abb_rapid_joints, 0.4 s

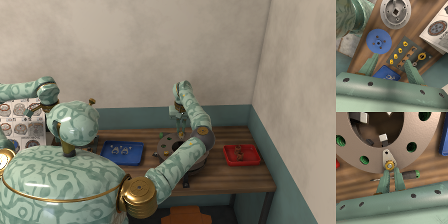R joints 118 32 -91 65 -124 120 155, 656 -245 111, 0 1 -100, -31 95 1, 13. L joints 139 53 -81 131 -98 127 -12, 359 200 205, 0 0 -100, 77 64 0, 66. Torso joints 169. Base. Camera -513 -494 991, 81 22 -55, 27 -96 2
T_ROB_R: MoveAbsJ [118.0,31.8,-91.2,65.2,-124.4,120.4,154.9], vmax, fine, tool0;
T_ROB_R: g_MoveTo 12.8;
T_ROB_L: MoveAbsJ [138.7,53.3,-81.2,131.2,-98.0,127.0,-11.8], vmax, fine, tool0;
T_ROB_L: g_MoveTo 66.5;
Set_torso [168.5];
Set_base [0.0,0.0,0.0];

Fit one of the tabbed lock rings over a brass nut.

T_ROB_R: MoveAbsJ [118.0,31.8,-91.2,65.4,-124.4,120.4,154.9], vmax, fine, tool0;
T_ROB_R: g_MoveTo 23.8;
